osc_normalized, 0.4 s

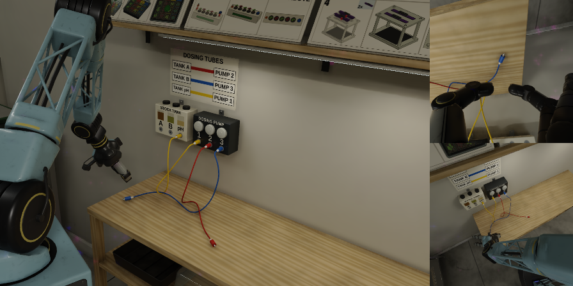R 533 549 945, 48 11 -87, -7 99 9, 27, tips 0 -27 158, 30 124 157, 0 24 161, -30 124 157. Base. Camera -17 -726 1632, 57 73 -37, 80 -60 5

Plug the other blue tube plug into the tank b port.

[-0.006, -0.011, -0.002, 0.012, 0.053, 0.635, 0.64, 0.000, 0.000, 0.000, 0.000, 0.000, 0.000, 0.000, 0.000, 0.000, 0.000, 0.000, 0.000, 0.000, 0.000, 0.000]
